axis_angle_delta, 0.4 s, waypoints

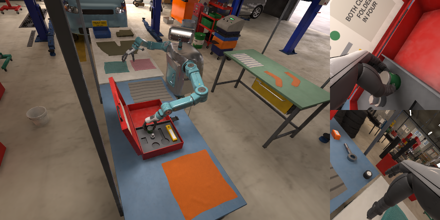R 500 -290 218, 17 5 -98, 95 26 18, 96, tips 15 -12 123, 21 106 124, 4 106 125. L 532 532 88, 6 10 -99, -97 26 -3, 35, tips 15 -19 124, 21 -68 125, 4 -70 125. Base. Camera 795 1274 1030, -33 -65 -68, -93 37 9

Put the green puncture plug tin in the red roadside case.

right position: 0.0 0.0 0.0; rotation: -0.29 -0.87 0.41 0.1; thumb: 0.0 0.0 0.0; index: 0.0 0.0 0.0; middle: 0.0 0.0 0.0
left position: -0.1 -0.1 -0.6; rotation: 0.14 0.82 -0.55 0.1; gripper: 2.1; thumb: 0.0 -0.1 0.0; index: 0.0 0.1 0.0; middle: 0.0 0.0 0.0
